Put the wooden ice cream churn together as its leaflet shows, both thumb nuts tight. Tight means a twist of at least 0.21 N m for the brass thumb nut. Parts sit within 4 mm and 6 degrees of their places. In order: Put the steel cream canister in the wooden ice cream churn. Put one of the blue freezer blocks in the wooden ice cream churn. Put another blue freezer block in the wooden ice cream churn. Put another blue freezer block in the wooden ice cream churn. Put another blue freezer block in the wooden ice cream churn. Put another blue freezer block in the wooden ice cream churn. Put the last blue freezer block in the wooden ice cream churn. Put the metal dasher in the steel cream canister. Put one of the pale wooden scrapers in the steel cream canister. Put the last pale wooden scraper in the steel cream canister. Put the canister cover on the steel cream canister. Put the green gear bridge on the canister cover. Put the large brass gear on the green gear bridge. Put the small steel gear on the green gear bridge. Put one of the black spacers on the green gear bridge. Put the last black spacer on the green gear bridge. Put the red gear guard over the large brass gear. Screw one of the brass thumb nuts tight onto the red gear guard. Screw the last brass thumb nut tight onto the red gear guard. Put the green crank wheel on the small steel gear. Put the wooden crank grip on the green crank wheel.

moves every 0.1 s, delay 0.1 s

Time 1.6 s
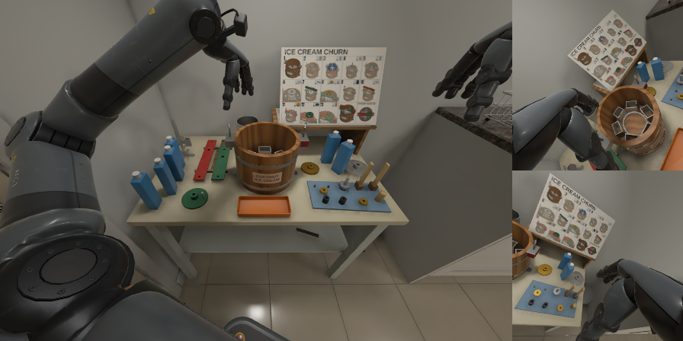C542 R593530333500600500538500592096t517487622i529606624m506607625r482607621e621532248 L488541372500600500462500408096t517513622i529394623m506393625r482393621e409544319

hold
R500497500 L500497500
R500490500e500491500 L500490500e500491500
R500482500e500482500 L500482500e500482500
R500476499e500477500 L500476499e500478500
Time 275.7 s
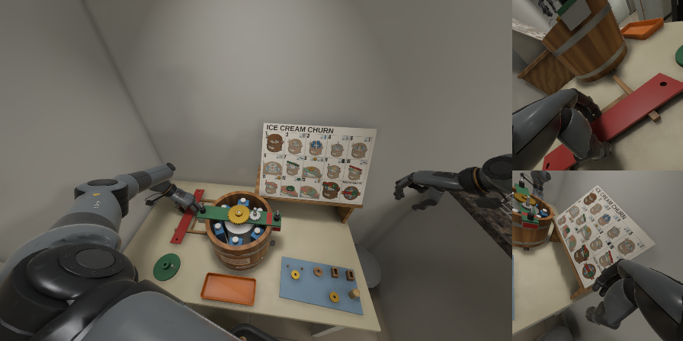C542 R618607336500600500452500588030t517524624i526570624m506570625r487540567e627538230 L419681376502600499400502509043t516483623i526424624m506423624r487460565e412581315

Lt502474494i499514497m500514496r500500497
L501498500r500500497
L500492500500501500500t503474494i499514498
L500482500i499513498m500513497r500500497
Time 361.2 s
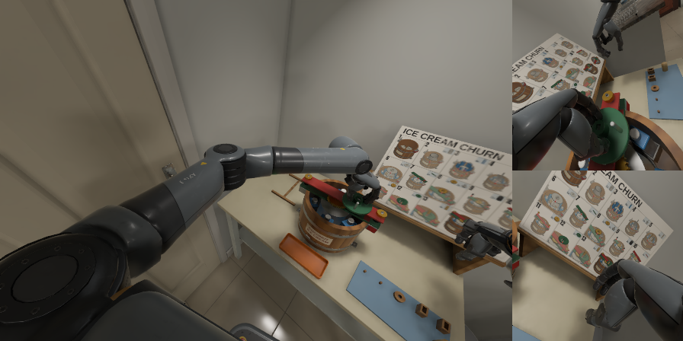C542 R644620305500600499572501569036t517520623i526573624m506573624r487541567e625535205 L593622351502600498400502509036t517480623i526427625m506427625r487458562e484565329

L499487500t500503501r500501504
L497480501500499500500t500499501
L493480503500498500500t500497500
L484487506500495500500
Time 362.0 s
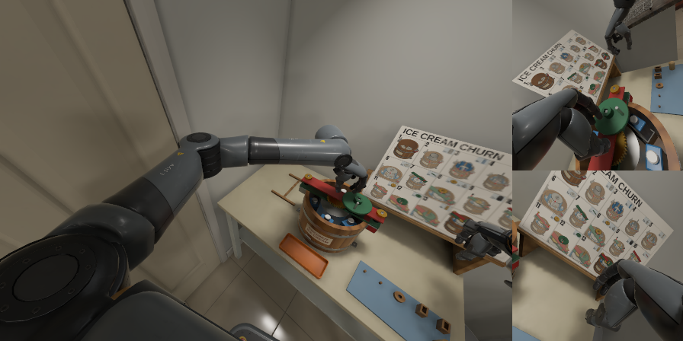C542 R644620305500600499572501569036t517520623i526573624m506573624r487541567e625535205 L576614357503600499400503491035t517479623i526427625m506427625r487459566e463561335

L445501520499484501500
L444500521500484501500
L443501521500484501500
L443502521500483501500e453494491
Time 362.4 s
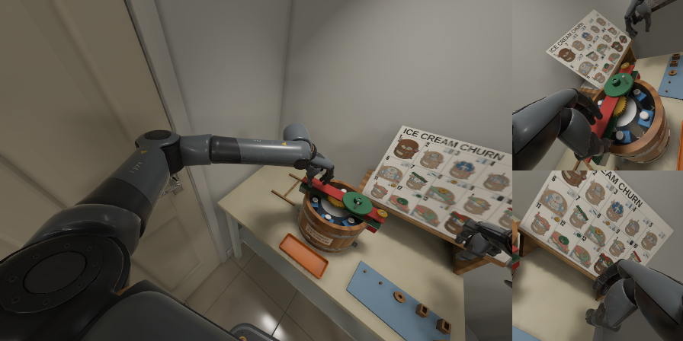C542 R644620305500600499572501569036t517520623i526573624m506573624r487541567e625535205 L551614366502600500406502467035t517479623i526427625m506427625r487459566e440560334

L443502521500483501500e455490488
L444503521500483501500
L444504521500483501500
L448505519500484500500
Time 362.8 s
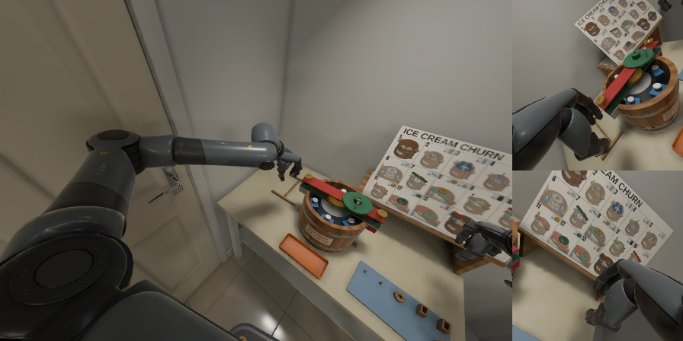C542 R644620305500600499572501569036t517520623i526573624m506573624r487541567e625535205 L526615376502600501418502443035t517479623i526427625m506427625r487459566e421557327

L453506517500486500500
L465508513500489501500
L481510508500493501500
L492509504500497500500
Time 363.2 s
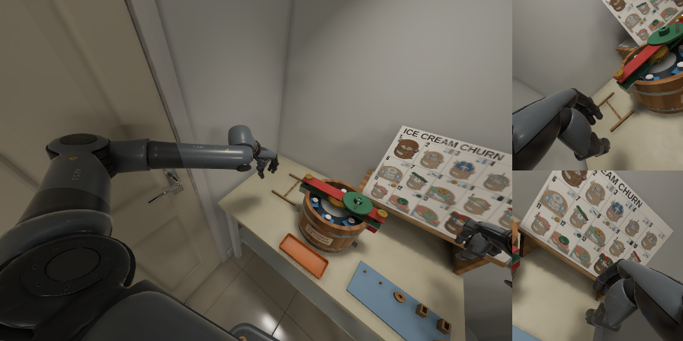C542 R644620305500600499572501569036t517520623i526573624m506573624r487541567e625535205 L510619381502600501429502430035t517479623i526427625m506427625r487459566e413556322

L498505501500499500500
hold
hold
hold
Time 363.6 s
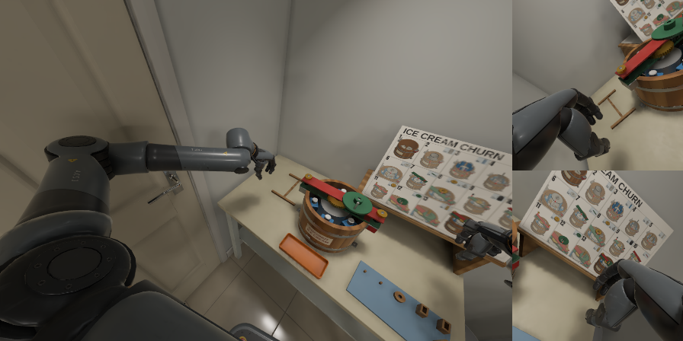C542 R644620305500600499572501569036t517520623i526573624m506573624r487541567e625535205 L510620381502600501430502429035t517479623i526427625m506427625r487459566e412557322

hold
R499501501499498500500
R496503502498496499500
R494505504496494499500
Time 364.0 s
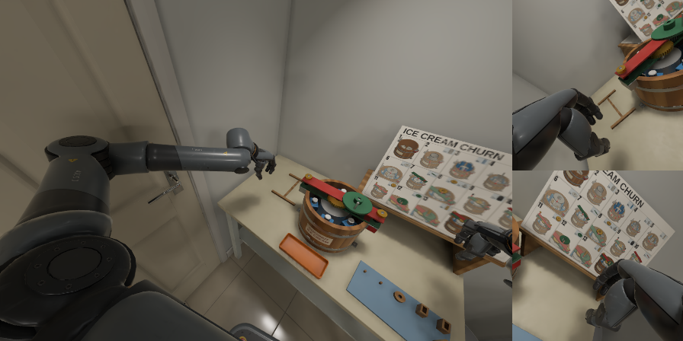C542 R643621306501600497570501571036t517520623i526573624m506573624r487541567e625535206 L510620381502600501430502429035t517479623i526427625m506427625r487459566e412557322

R491508505495492499500e503506509
R489510506494489499500e504510508
R486513506493486499500e504513509
R484514507492485499500e504514511
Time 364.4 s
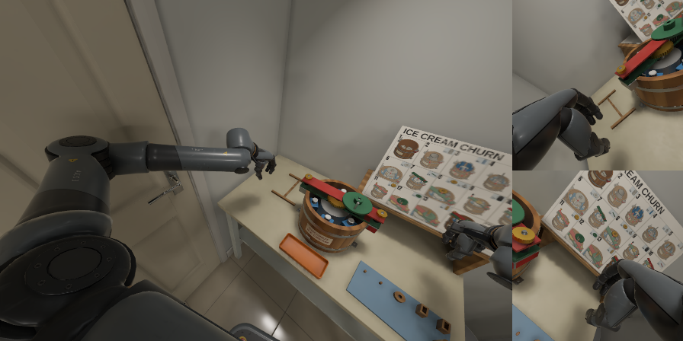C542 R639625308504599488557508581036t517520623i526573624m506573624r487541567e627539210 L510620381502600501430502429035t517479623i526427625m506427625r487459566e412557322

R481516508492483500500e504517512
R478518507492481501500e504522509 Le501496500
R477519505493480502500e503526508
R477520503493480503500e503529505
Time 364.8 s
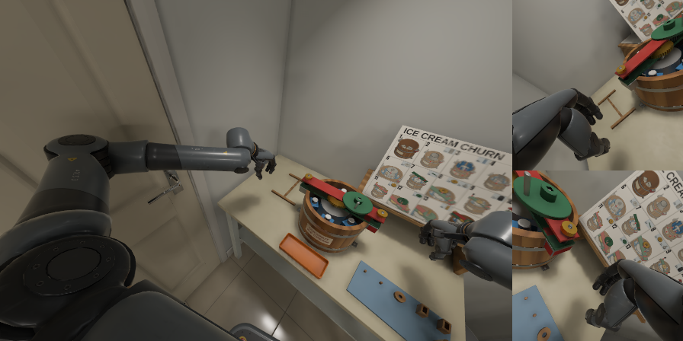C542 R630633310508597478532519593036t517520623i526573624m506573624r487541567e629548214 L510619381502600501430502429035t517479623i526427625m506427625r487459566e412556322

R476520502494479504500e500533503
R477520500496479505500e499533500
R480520497497480506500e497534495
R484519494499481507500e494536490
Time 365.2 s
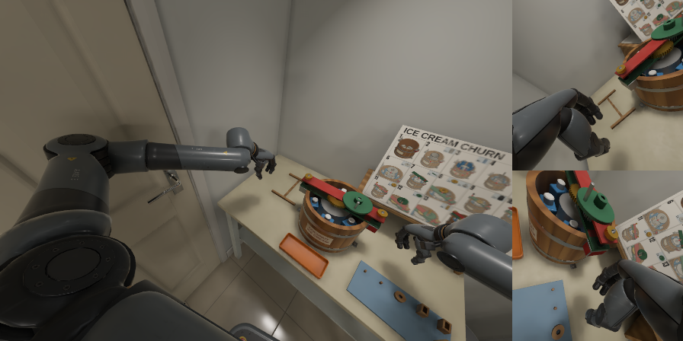C542 R620641310508596473500527596036t517520623i526573624m506573624r487541567e628563214 L510619381502600501430502429035t517479623i526427625m506427625r487459566e412555322

R489518490500482508500e491538486
R494517486502483508500e488537482
R499516482503485507500e486534478
R505516478505488506500e483532474
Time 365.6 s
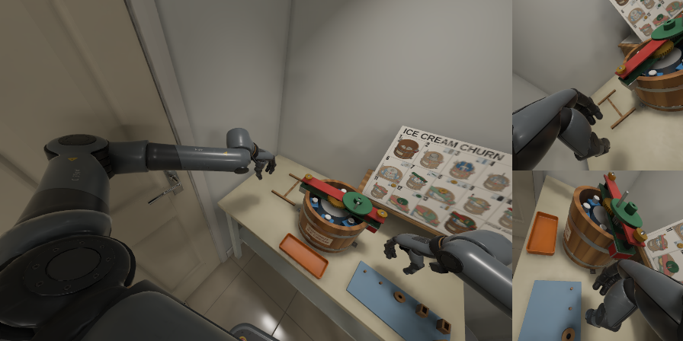C542 R616650304503597477473523593036t517520623i526573624m506573624r487541567e623579206 L510620381502600501430502429035t517479623i526427625m506427625r487459566e412556322

R510516474506490506500e481529472
R515515469506492505500e479525471
R518514466506494503500e478521470
R520513463506495502500e478516471
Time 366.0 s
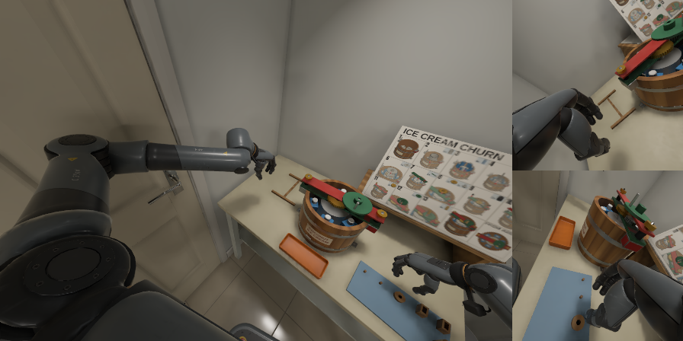C542 R622656292498599487460511591036t517520623i526573624m506573624r487541567e614591192 L510620381502600501430502429035t517479623i526427625m506427625r487459566e412556322

R521512461505496501500e478512472
R520511460505498500500e479509473
R519509461505499499500e480506475
R517507464503499498500e482503479
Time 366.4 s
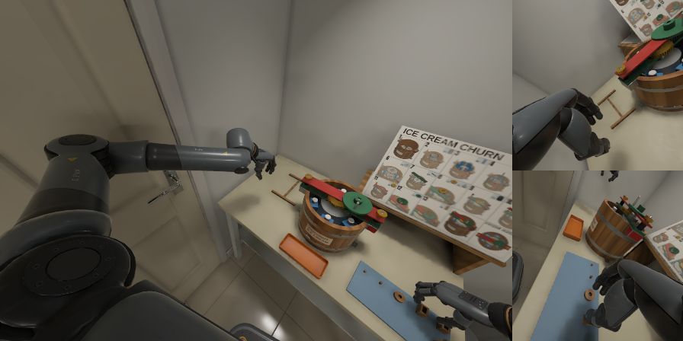C542 R631661275498600496456503590036t517520623i526573624m506573624r487541567e605595180 L510620381502600501430502429035t517479623i526427625m506427625r487459566e412556322

R514505468502500498500e485501483
R511504473502500498500e488500486
R508503480e491500490
R505502487501500499500
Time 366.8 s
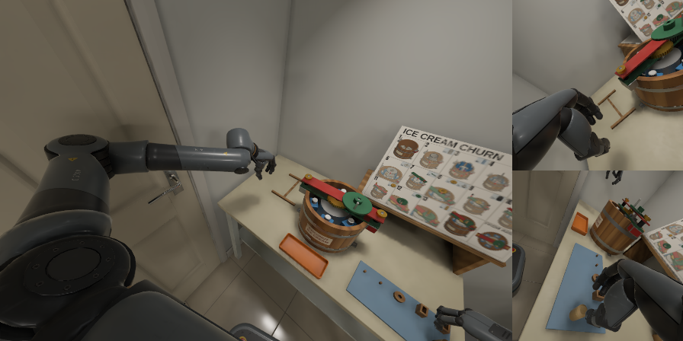C542 R636663263500600499456501590036t517520623i526573624m506573624r487541567e599595174 L510620381502600501430502429035t517479623i526427625m506427625r487459566e413556322

R503501494
hold
hold
hold
R498506500500500501500i500501500m500501500
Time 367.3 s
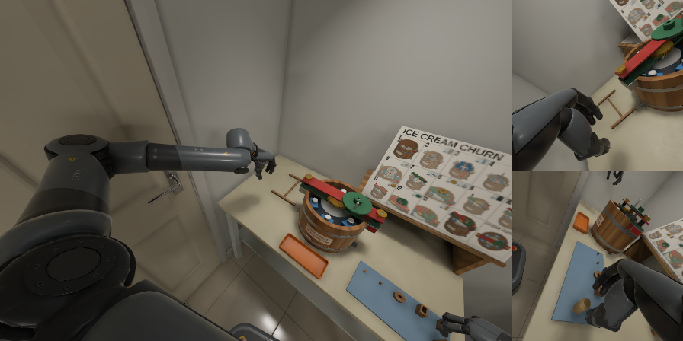C542 R637663261501600500456500590036t517520623i526573624m506573624r487541567e598595173 L510620381502600501430502429035t517479623i526427625m506427625r487459566e412556322

R497513499
R498519499
R499521499
R499517500
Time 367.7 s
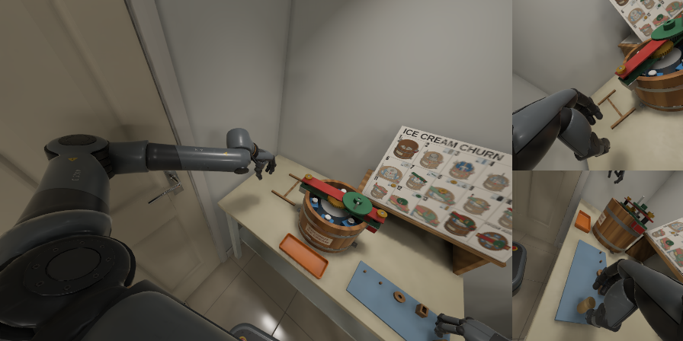C542 R636671261500600500456500590037t517520623i526574624m506574625r487541567e597598175 L510620381502600501430502429035t517479623i526427625m506427625r487459566e412556322

R500511500t500502500i500499500m500497500
R500506500t500504500i500496500m500495500
hold
Rt500503500m500495500
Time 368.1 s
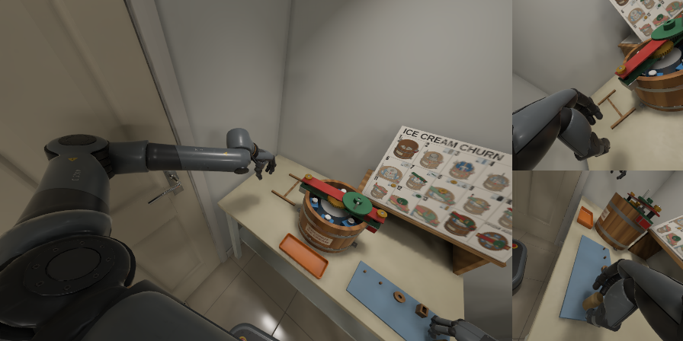C542 R636674261500600500456500590032t517523623i526572624m506571625r487541567e597599176 L510620381502600501430502429035t517479623i526427625m506427625r487459566e412556322

Rt500503500i500497500m500495500
Ri500497500m500495500
Rt500503501i500497501m500495500
Rt500503500i500497500m500495500
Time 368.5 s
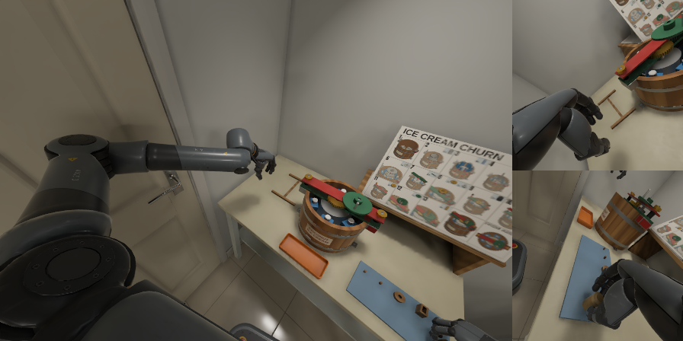C542 R636674261500600500456500590024t517526623i525568624m506565625r487541567e597599176 L510620381502600501430502429035t517479623i526427625m506427625r487459566e412556322

Rt500503500i500496500m500495500
Rt500505500i500495500m500495500
Rm500495500
Rt500499500i500496500m500497500
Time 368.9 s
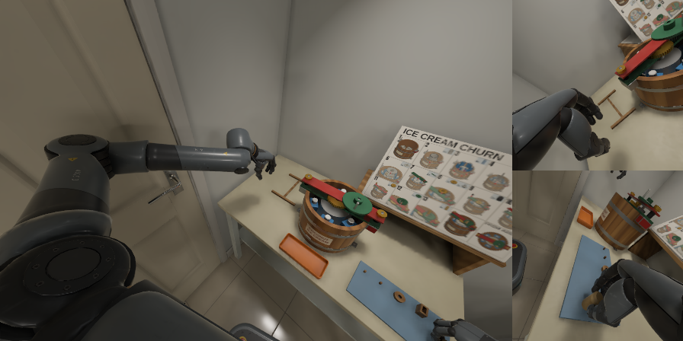C542 R636674261500600500456500590016t517529624i525564625m506559625r487541567e597599176 L510620381502600501430502429035t517479623i526427625m506427625r487459566e412556322

Rt500505498i500498499m500498498
Rt501511496i500496498m500496497r500500497
Rt502518495i500495498m500494497
Rt502515496i500494498r500500497
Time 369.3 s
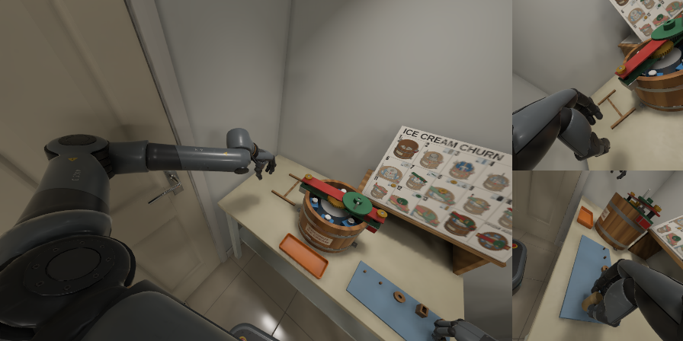C542 R636674261500600500456500590014t517530623i525563624m506558624r487541565e597599176 L510620381502600501430502429035t517479623i526427625m506427625r487459566e412556322

R500499500i499493498r500500497
R500493500i499492498m500493497r500500497
R500485500
R499474500r500500497
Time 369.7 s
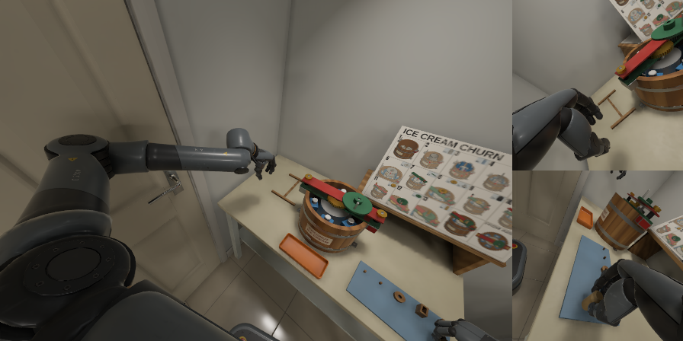C542 R636672261500600500456500590013t517531623i525564624m506558624r487541561e597598175 L510620381502600501430502429035t517479623i526427625m506427625r487459566e412556322

R499462502
R497450505
R495441510t501513496r500501498
R492438515
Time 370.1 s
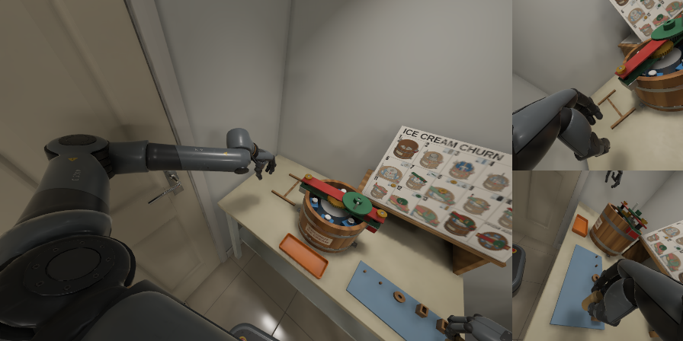C542 R636653263500600500456500590013t517531623i525563625m506558624r487541559e599592171 L510620381502600501430502429035t517479623i526427625m506427625r487459566e412556322

R488440520
R484444527r500501499
R481447533
R478453539
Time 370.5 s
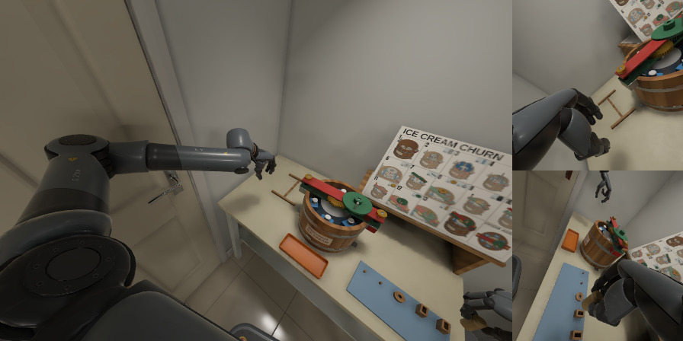C542 R630627273500600500456500590013t517531623i525563625m506558624r487542557e606586174 L510620381502600501430502429035t517479623i526427625m506427625r487459566e413556322

R474459544e528485528
R472466548
R470472551
R468478553
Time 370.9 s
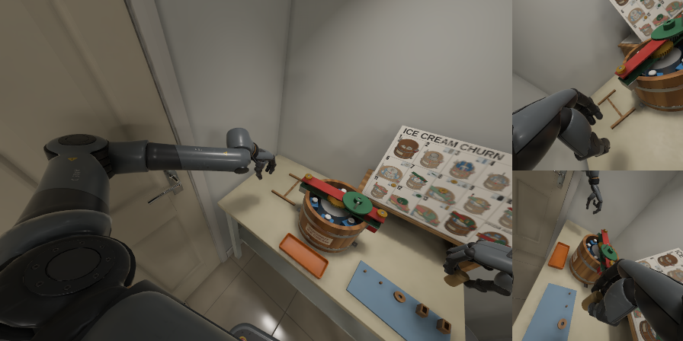C542 R618610292500600499456501590013t517531623i525563625m506558624r486542557e618579189 L510620381502600501430502429035t517479623i526427625m506427625r487459566e412556322

R468483555
R468488556e514499556
R467492556e506509560
R466496557
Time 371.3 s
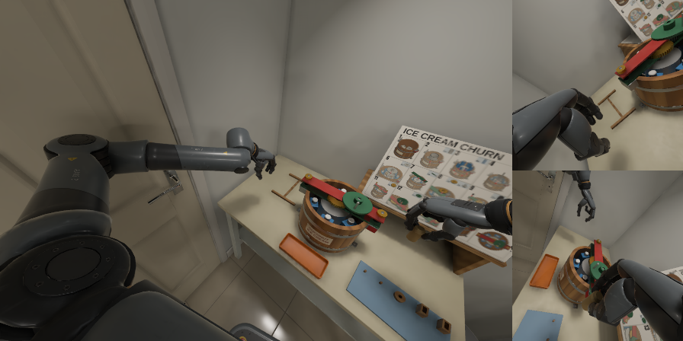C542 R603603316500600498456502590013t517531623i525563625m506558624r486542557e625577214 L510620381502600501430502429035t517479623i526427625m506427625r487459566e412556322

R466499556
R470503549
R476506539
R485510523
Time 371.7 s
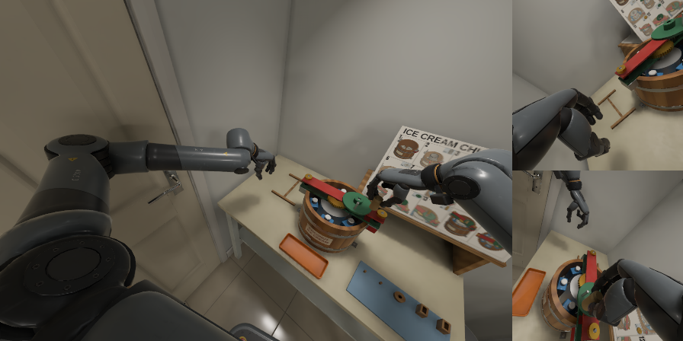C542 R590603338500600499456501590013t517531623i525563625m506558624r486542557e621581236 L510620381502600501430502429035t517479623i526427625m506427625r487459566e413556321

R493513509
R498509502
L500499499
hold
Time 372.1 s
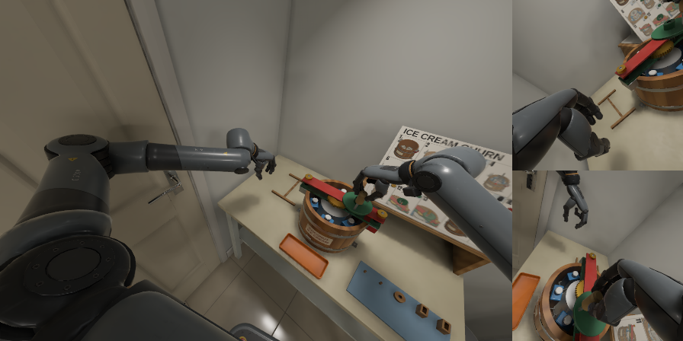C542 R587607343500600500456500590013t517531623i525563625m506558624r486542557e620583239 L510620381502600501430502429035t517479623i526427625m506427625r487459566e412556322

hold
R501501501503500502500
R503502500506500504500
R503501499504500503500
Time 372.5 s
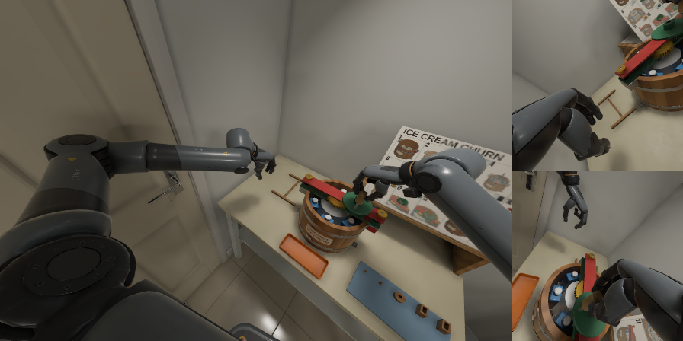C542 R587607343498600503456497590013t517531623i525563625m506558624r486542557e620584236 L510620381502600501430502429035t517479623i526427625m506427625r487459566e413556321

hold
hold
hold
hold
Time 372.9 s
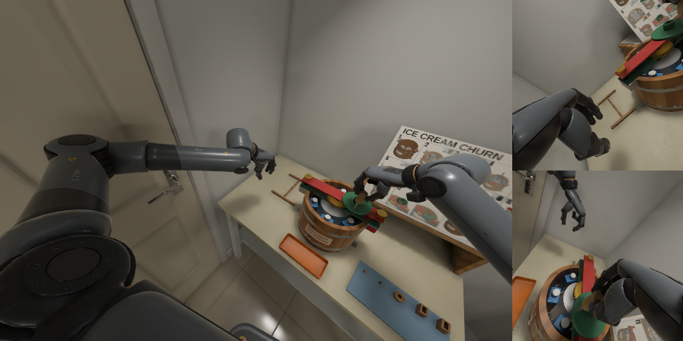C542 R588608343496600505456494590013t517531623i525563625m506558624r486542557e620585236 L509620381502600501430502429035t517479623i526427625m506427625r487459566e412556322

hold
R501501499
hold
R501503499
